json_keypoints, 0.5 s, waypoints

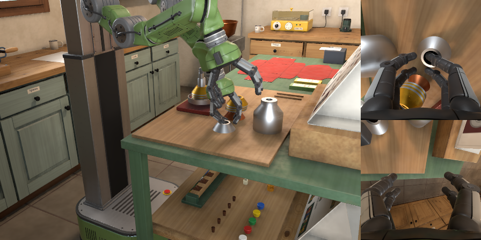R 668 -301 184, 40 7 -91, 90 16 40, 97, tips 18 -57 146, 18 57 147, -18 56 147, -18 -56 147. L 584 -142 39, 29 11 -95, -89 -33 -31, 17, tips 19 17 146, 18 -16 147, -18 -16 147, -18 17 146. Base. Camera 974 -1160 481, -46 80 -38, 87 49 -3
{"right": {"points": [620.5, -309.0, 294.2, 615.3, -310.3, 160.7, 721.0, -291.3, 208.1], "thumb": [18.4, -56.7, 146.4], "index": [18.4, 56.6, 146.9], "middle": [-18.4, 56.3, 146.8], "ring": [-18.4, -56.3, 146.8]}, "left": {"points": [549.3, -154.4, 153.2, 567.4, -147.6, 33.3, 600.6, -135.5, 44.8], "thumb": [18.7, 16.8, 146.5], "index": [18.4, -16.3, 146.5], "middle": [-18.4, -16.4, 146.6], "ring": [-18.4, 16.6, 146.5]}, "base": [0.0, 0.0, 0.000]}

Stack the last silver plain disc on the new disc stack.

{"right": {"points": [620.1, -309.2, 293.4, 614.7, -310.6, 159.9, 720.9, -291.5, 207.4], "thumb": [18.4, -56.9, 146.4], "index": [18.4, 57.0, 146.9], "middle": [-18.4, 56.7, 146.7], "ring": [-18.4, -56.7, 146.8]}, "left": {"points": [549.7, -154.7, 148.0, 575.6, -145.2, 30.8, 593.5, -138.6, 37.0], "thumb": [18.7, 8.0, 146.4], "index": [18.4, -7.1, 146.6], "middle": [-18.4, -7.3, 146.7], "ring": [-18.4, 7.4, 146.5]}, "base": [-0.7, 0.3, 0.000]}
